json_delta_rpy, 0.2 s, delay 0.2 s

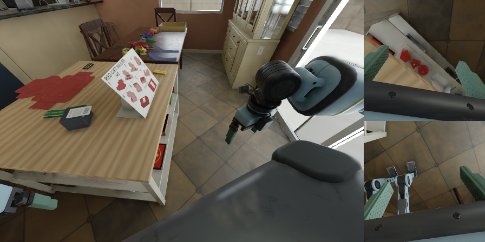R 336 -333 197, -1 0 -100, 0 -100 0, 110. L 369 309 181, 0 -1 -100, -4 100 -1, 110. Base. Head -24 48. Camera 193 -33 550, 61 -27 -74, -41 -91 0

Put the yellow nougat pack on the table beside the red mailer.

{"base": {"forward": -0.2, "left": -3.0, "turn_left": 0.1}}
